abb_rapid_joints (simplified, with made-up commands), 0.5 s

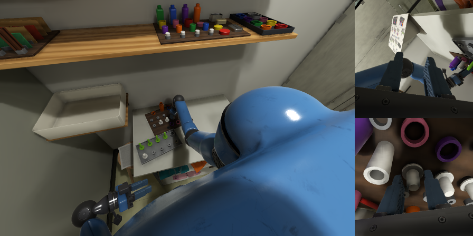R joints 24 28 65 10 -82 -43, 611 -410 845, 24 9 -97, -31 95 1, 35. L joints 0 -24 132 72 -106 -44, 242 10 1021, -17 -92 -36, 87 3 -50, 36. Torso joints 720. Base. Head -38 52. Camera 89 -47 1638, 48 -38 -79, -62 -78 0
T_ROB_R: MoveAbsJ [24.1,28.1,65.1,10.4,-82.4,-42.8], v10, fine, tool0;
T_ROB_R: g_MoveTo 34.5;
T_ROB_L: MoveAbsJ [-0.3,-23.8,132.3,72.4,-106.0,-43.5], v10, fine, tool0;
T_ROB_L: g_MoveTo 35.8;
Set_torso [719.5];
Set_base [0.0,0.0,0.0];
Set_head [-38.3,52.3];

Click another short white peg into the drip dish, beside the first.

T_ROB_R: MoveAbsJ [24.1,28.0,64.4,10.4,-81.6,-42.9], v10, fine, tool0;
T_ROB_R: g_MoveTo 0.0;
